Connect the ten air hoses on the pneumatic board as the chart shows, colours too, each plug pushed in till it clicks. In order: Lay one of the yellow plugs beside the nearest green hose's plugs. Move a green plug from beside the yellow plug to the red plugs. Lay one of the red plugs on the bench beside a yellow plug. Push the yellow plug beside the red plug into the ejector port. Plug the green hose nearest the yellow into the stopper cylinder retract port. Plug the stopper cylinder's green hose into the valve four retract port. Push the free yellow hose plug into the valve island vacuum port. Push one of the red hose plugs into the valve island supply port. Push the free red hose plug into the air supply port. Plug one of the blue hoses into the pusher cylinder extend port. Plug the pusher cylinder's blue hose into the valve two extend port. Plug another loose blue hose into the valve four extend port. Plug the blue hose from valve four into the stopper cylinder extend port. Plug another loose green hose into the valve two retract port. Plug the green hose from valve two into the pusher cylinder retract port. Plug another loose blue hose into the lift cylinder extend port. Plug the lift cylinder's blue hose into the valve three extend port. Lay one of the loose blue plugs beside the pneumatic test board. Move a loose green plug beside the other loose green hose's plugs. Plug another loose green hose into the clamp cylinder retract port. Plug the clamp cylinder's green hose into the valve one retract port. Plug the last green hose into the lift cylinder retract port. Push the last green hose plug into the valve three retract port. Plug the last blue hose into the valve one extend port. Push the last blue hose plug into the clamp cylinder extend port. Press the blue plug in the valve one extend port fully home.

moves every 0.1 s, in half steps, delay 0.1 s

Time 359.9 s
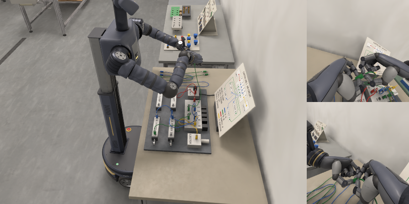C541 R557755646503590544590479538000t518536605i519556606m507543570r490541562l479540556e508729540 L557759647492534406400499508002t519466607i519443608m506455563r490457556l478458551e470730736

Ri501495498m500500497r500500497l500500498
Rm500500497l500501498
Rm500500497r500501497l500501498
hold
Rt500506498m500500497l500501499
Rm500501498r499501499l500501499
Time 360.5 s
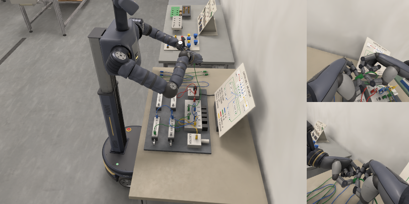C541 R558755646503590544590478538000t518537605i519555607m507544565r490541557l478541552e508729540 L557759647492534406400499508002t519466606i519443608m506455563r490457556l478458551e470730736

Lt500494497i501506497
Lt500498499i500502499
Lt500501500i500499500
Lt500502500i500498500
Lt500504500i500497500
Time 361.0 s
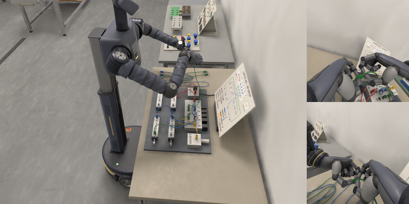C541 R558755646503590544590478538000t518537605i519556607m507545564r490542556l478542551e508729540 L557759647492534406400499508002t519466607i519442608m506455563r490457556l478458551e470730736

Lt500505500i499496500
R500500500 Li499494500m500501505r500502504l500501504
Lt499502500m500501506r500501503l500501503
Lm500500506r500502507l501502505
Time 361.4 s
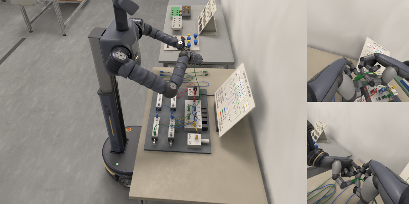C541 R557755646503590544590479538000t518537605i519556607m507545564r490542556l478542551e508729540 L557759647492534406400499508009t519471606i518439608m506455563r490457556l478459551e470730736

Lm500500506r500501504l500500503
L500500503t499501500i499498500m500500505r499500504l500500503
L500496513m500500504r500500502l500500503
L502488529i500499500r500500502l500500502
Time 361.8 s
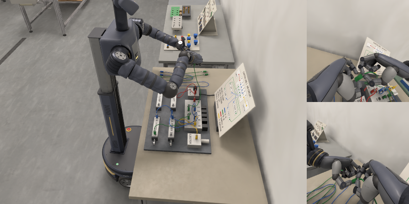C541 R558756646503590544590479538000t518537605i519556607m507545564r490542556l478542551e508729540 L557759647492534406400499508012t518472606i518434608m506456572r490459563l478460557e470730736

L504480555
R498500497 L502482572498496501500r500501501l501500501
R491500479 L480520563496476505500r500501501
R485500457497500500500 L456562541494456509500
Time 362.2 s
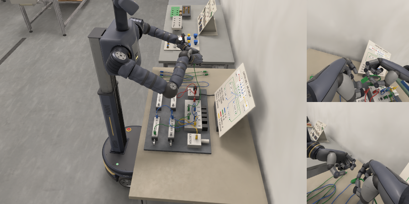C541 R557756646503590544590479538000t518537605i519556607m507545564r490542556l478542551e508729540 L558755658494534406400499506013t517472606i518433608m506456574r490459565l478460559e465728738

R473500428494500499500e484494432 L440584520496446511500r500500501l500501501
R463500405493500500500e475490414 L436586508496444511500
R460502392493500500500e463490402 L437582500500444510500
R460504387491500502500e454488400 L438574494506444511500
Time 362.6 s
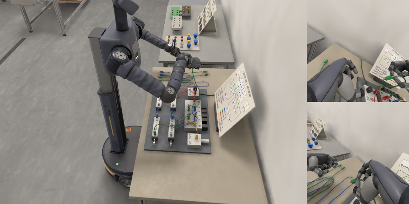C541 R552756632504591541590479538000t518537605i519556607m507545564r490542556l478542551e504729526 L548771664526531408405491470013t517473606i518433608m506456574r490460566l479461560e445731736

R459506383491500502500e445480398 L440564490510444513500e461518479
R457504384491500502500e438472399 L439554486512446516500e465532467
R456504383491500502500e432468404 L442542484517450519500e467544457
R456504383491500502500e423464408 L448532482519452525500e470556445
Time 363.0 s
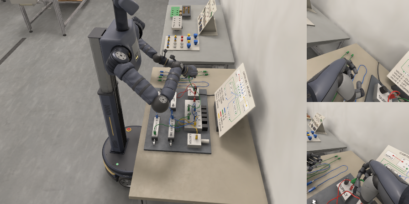C541 R543757607504594535590482539000t518537605i519556607m507545564r490542556l478542551e492725504 L536786664557540428426486434013t517473606i518433608m506456574r490460566l479461560e435736730

R456504383490500503500e415458414 L457522483520454530500
R457504384490500503500e408454422 L465512484519458535500
R457504384491498502500e401446429 L472502486517462539500
R457504384491498502500e394442437 L479496489515466543500
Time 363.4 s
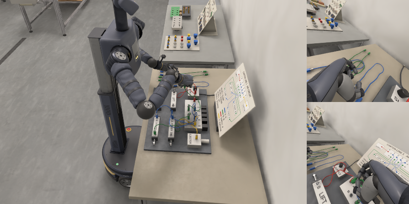C541 R535757584503596529590485540000t518537605i519556607m507545564r490542556l478542551e474716485 L527791662566559454453485413013t517473606i518433608m506456574r490460566l479461560e429748717

R457504384491500502500e391440450 L484496489512468546500
R458504386491500502500e391438462 L487502490510470546500e523566382
R458504386491500502500 L490520493505472544500e506554370
R457504384491500502500 L491538494502476536500e510538394
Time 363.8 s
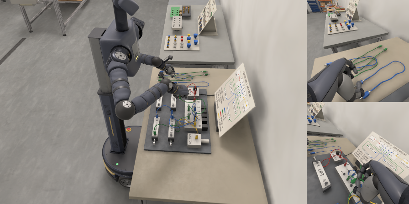C541 R524758556502597522590488541000t518537605i519556607m507545564r490542556l478542551e450703474 L521792661549585479485485402013t517473606i518433608m506456574r490460566l479461560e433763697

R457510384491500502500 L496544495501486522500e510518444
R459518390491498502500 L499540498500494510500
R462540401491498502500 L500526500
R466564413493500500500
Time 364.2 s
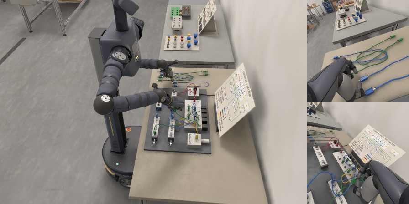C541 R515761530502599516590492542000t518537605i519556607m507545564r490542556l478542551e428692472 L519801660535593485499484401013t517473606i518433608m506456574r490460566l479461560e434767682

R477582437494500499500
R488586461
R495572484
R498550494
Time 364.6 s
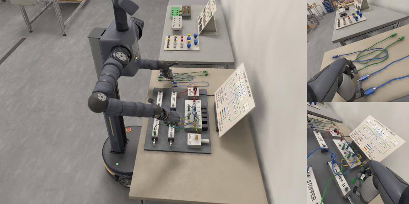C541 R510777516502599513590493542000t518537605i519556607m507545564r490542556l478542551e425691473 L519802660535593485500484401013t517473606i518433608m506456574r490460566l479461560e434767682

R499524498
hold
R500500500498500501500
hold
